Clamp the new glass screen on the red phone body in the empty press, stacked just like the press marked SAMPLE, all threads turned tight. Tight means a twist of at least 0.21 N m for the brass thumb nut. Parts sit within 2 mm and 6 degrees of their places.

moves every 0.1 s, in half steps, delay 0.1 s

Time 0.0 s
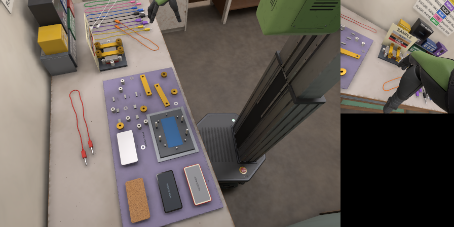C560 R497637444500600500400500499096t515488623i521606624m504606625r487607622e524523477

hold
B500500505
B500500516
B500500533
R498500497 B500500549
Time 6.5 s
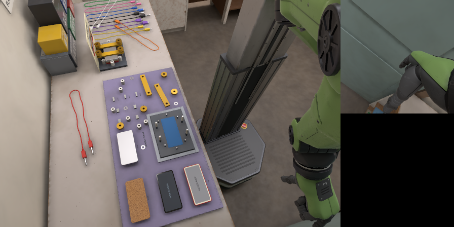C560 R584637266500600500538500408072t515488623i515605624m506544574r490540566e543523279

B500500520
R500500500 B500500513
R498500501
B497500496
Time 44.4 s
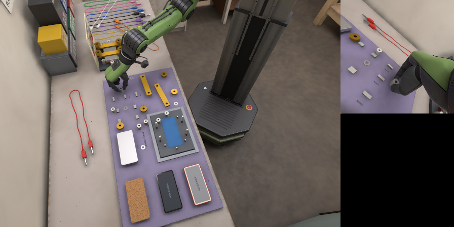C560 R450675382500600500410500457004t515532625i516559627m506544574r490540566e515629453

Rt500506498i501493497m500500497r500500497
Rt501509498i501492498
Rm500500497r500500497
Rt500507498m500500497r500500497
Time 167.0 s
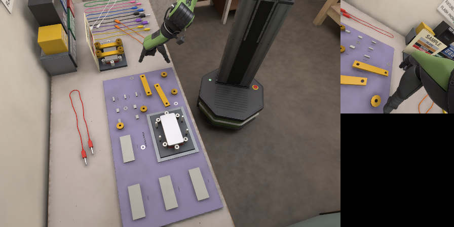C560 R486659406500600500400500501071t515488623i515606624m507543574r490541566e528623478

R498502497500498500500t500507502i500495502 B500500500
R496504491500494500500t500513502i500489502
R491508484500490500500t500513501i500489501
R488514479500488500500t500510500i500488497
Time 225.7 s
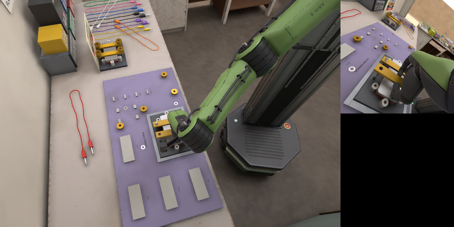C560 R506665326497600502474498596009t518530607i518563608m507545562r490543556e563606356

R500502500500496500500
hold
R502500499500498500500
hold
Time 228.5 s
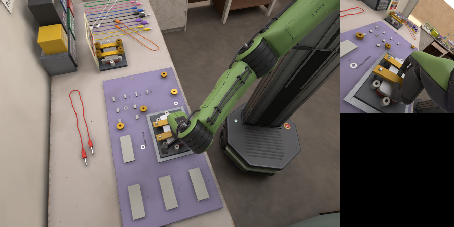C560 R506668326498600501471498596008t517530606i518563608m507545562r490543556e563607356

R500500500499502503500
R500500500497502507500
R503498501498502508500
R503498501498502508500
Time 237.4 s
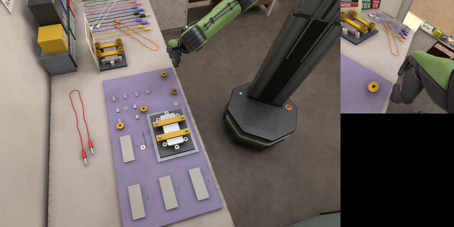C560 R505665411489599495467501594013t517527606i517567608m506543574r490540566e571614442

R502502467498462497500
R502502467499462498500
R503504469499462498500
R503504469499462498500
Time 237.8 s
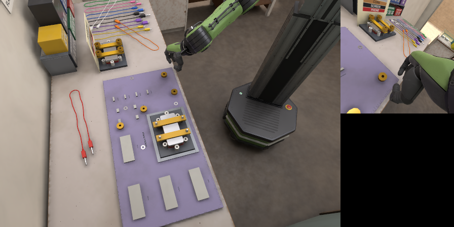C560 R506666404493599492442503582013t517527606i517567608m506544574r490540566e572616444

R502504467502462499500
R502506467502462499500
R503506466502462499500
R504506463500464500500
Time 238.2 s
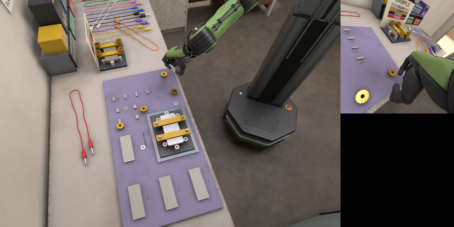C560 R506667398497600491422503563013t517527606i517567608m506544574r490540566e573617445

R504506463500464500500
R504508463503462501500
R503510462503462501500
R503510459503462501500
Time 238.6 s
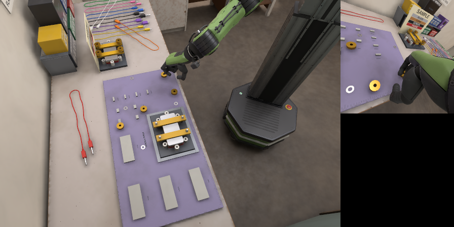C560 R507668390500600492408503540013t517527606i517567608m506544574r490540566e575619445

R503510459504462502500
R505512458504462502500
R506514455504462502500
R504516453504462502500
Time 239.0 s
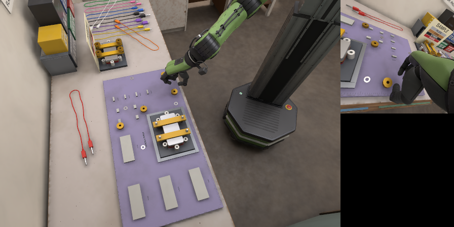C560 R508671382501600495401501513013t517527606i517567608m506544574r490540566e576620442

R506516452504464502500
R506518455504466502500
R505514461502470503500
R505512468502478503500
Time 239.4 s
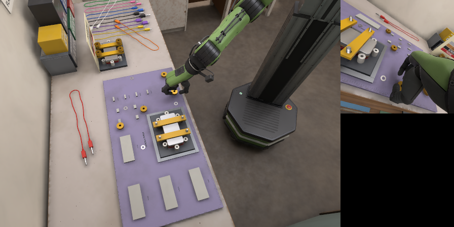C560 R508674373500600499401500487013t517527606i517567608m506544574r490540566e578620436

R502506482501488502500
hold
hold
hold
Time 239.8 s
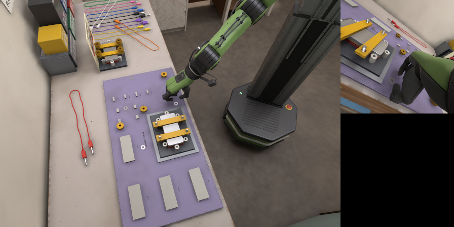C560 R509676368499600500403499477013t517527606i517567608m506544574r490540566e579619433

R501512494500496500500
R499522488500492500500
R499526488500492500500
R498522494500494500500
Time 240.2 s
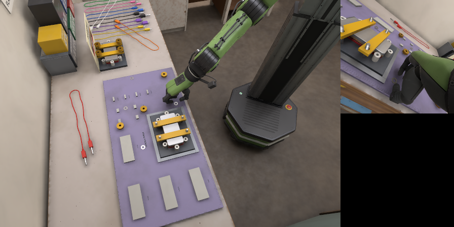C560 R509679367499600500404499474013t517527606i517567608m506544574r490540566e579619431

R501514497500496500500
R500504500
hold
Rt500504500i500496500
Ri500495500
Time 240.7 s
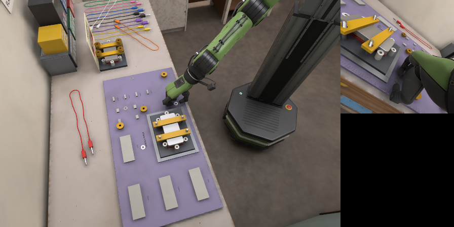C560 R509681366499600500404499471013t517527606i517567607m506544574r490540566e580619430

Rt500504500
Ri501495500
Rt500502500i500495500
hold
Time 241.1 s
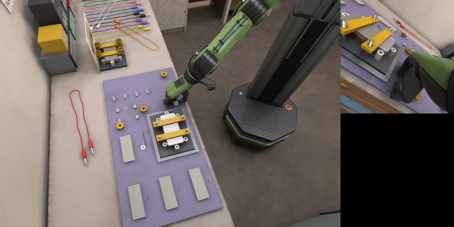C560 R509681366499600500404499471007t517531606i518563607m506544574r490540566e580619430

Rt500503500i500496500
Ri500496500
Ri500498500
Rt501501499m500500499r500500499
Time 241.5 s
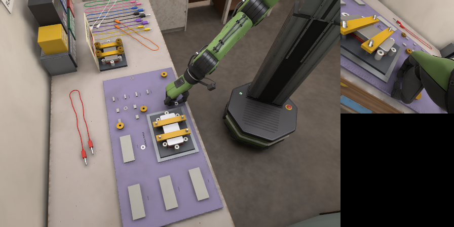C560 R509681366499600500404499471003t517533607i518559608m506544574r490540566e580619430

Rt501502498i501497498m500500497r500500497
Rt501503498i501496498
Rm500500497r500500497
Rm500500497r500500497
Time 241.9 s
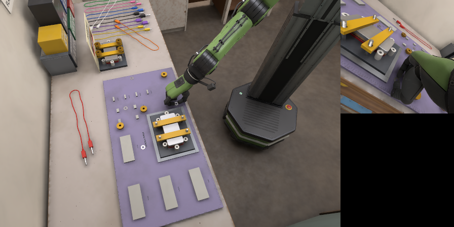C560 R509681367499600500404499471003t518533606i519559608m507544572r490540563e580619430

Rm500500497
Rm500500497r500501497
R502494499
R501484497500502500500
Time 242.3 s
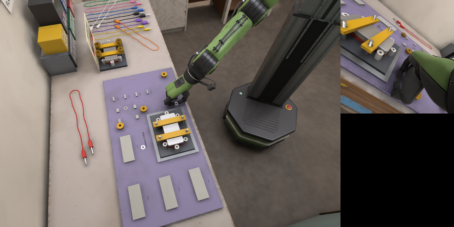C560 R509681367499600500404499471003t518533606i519559608m507544568r490541560e580619430

R501470487500500500500
R505458472500496500500t500502499m500500499
R511448449500488500500
R515444429500484500500m500500501r500500501
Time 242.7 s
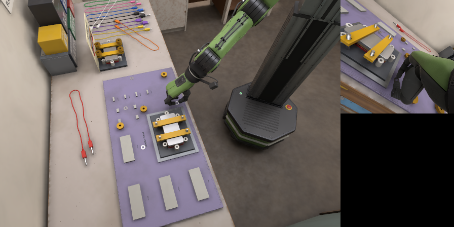C560 R509674363499600500405499470003t518533607i519559608m507544567r490541559e579618429

R517448418500480500500m500500501
R518458420500478500500
R515480437500482500500
R509498460500488500500
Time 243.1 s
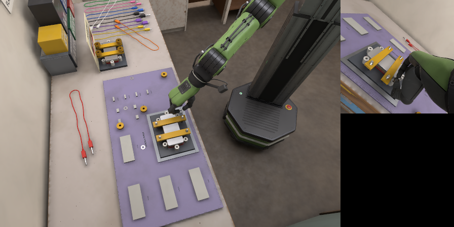C560 R513665347499600500410499456003t518533607i519559608m507544568r490541560e580613418

R505506482500494500500
hold
hold
hold
R502502499
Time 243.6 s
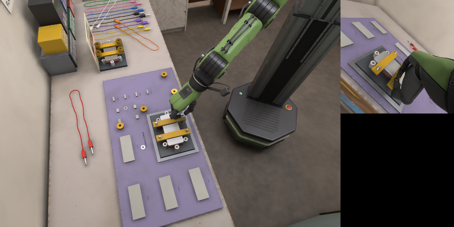C560 R513665343499600500412499453003t518533607i519559608m507544568r490541560e580610414

R502504499
R502506499500498500500
R500506500
R500504500
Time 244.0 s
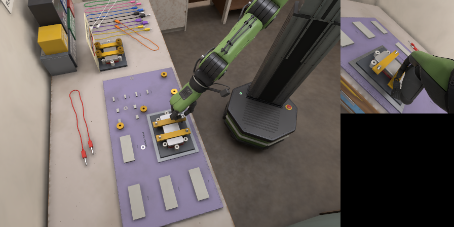C560 R514666343499600500412499452003t518533607i519559608m507544568r490541560e581610414

R500504500
R500506500
R500506500
R500506500
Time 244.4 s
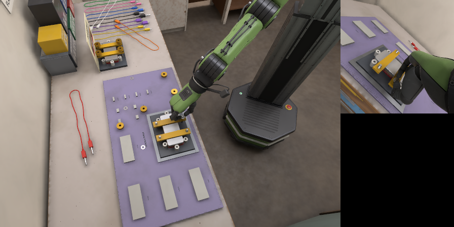C560 R514667343499600500412499452003t518533607i519558608m507544568r490541560e581609413

R500508500
R500510500500498500500
R500514500
hold
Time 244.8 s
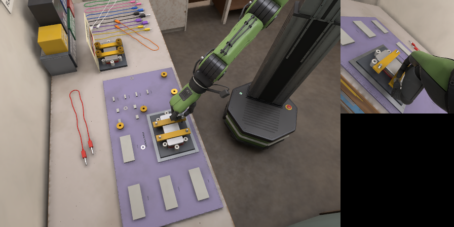C560 R514668343499600499413498452003t517533607i519558607m507544568r490541560e581609413

Ri500497499
hold
Rt500503498m500500499r500500499
Rt500502499i500498500
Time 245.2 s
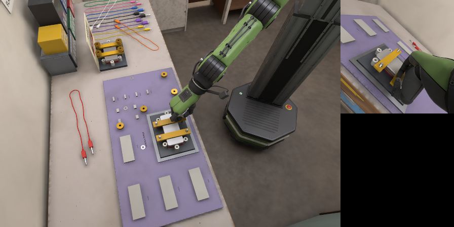C560 R513670343499600499413499451001t517534606i519556607m507544568r490541560e581609413

Rt500502499
Rt500502500
R500498500t500502500i500497499
R501498502
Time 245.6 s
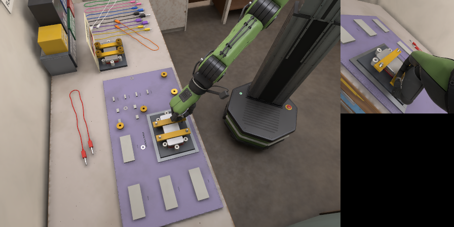C560 R514669343499600499413499451000t517535606i519555607m507544567r490541559e581609413

Rt501503499
hold
hold
Rt500501499i500498499
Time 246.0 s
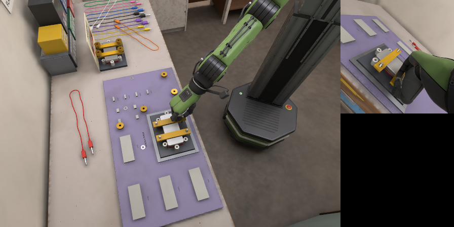C560 R514669343499600499413499451000t518536606i519555607m507544567r490541559e581610413

Rt499500500i500499500
Rt500498500i500502500
Rt500497500i500503500
Rt500495502i499504500
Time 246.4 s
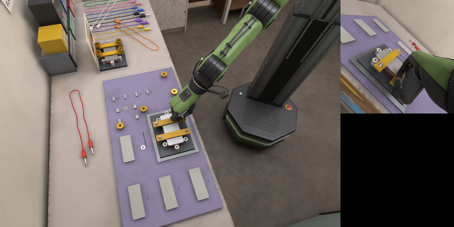C560 R514669343499600499413499451000t517535606i519556608m507544567r490541559e581610413

Rt500493502i499508500m500500502r500500502
Rt500496500i499507500m500500505r500499504
Rm500500506r500499505
Ri500502500r500499504
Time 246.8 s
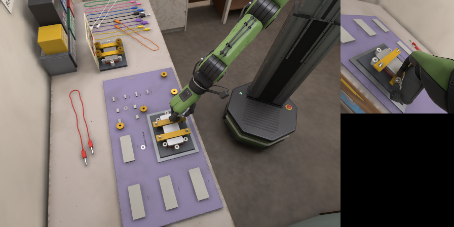C560 R514669343499600499413499451010t517528607i518564608m507543570r490541562e581610413

Ri500501500m500500503r500500503
hold
Rr500500501
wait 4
R500500500
hold
hold
R502496499
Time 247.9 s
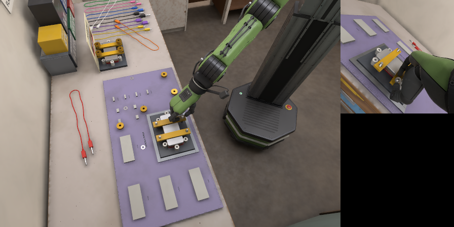C560 R514669343499600499413499451011t518529606i518565608m507543574r490540566e581610413

R499490498
R496486498
R492486496500500500500
R488492493
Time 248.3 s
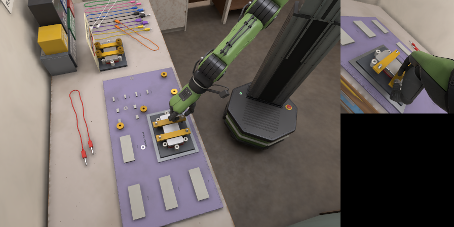C560 R513667343499600499413499451011t518529606i518565608m507543574r490540566e581609413

R487496492
R488498493
R491500494500498500500
R492500496
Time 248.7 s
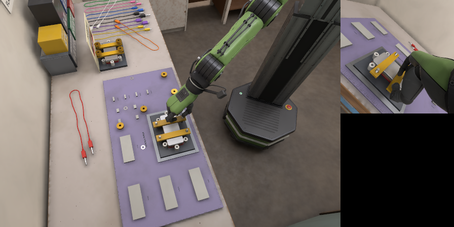C560 R511667341499600499413499451011t518529606i518565608m507543574r490540566e579605410

R492498496
R493500497500498500500
R493500497
R499496498500500500500
